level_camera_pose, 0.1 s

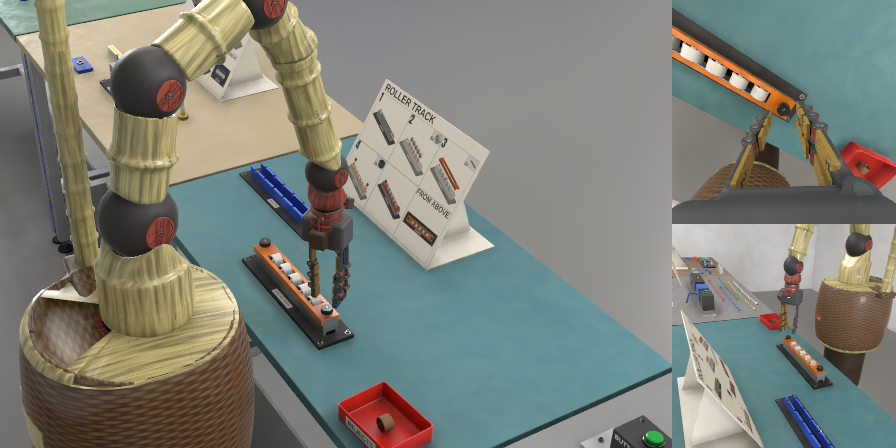R -15 1261 1695, 0 100 0, 90 0 -44, 40. Camera 1372, 0 55 84, 100 0 0
R496815674500600500590500456040

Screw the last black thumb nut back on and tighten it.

R496811674500600500590500456080
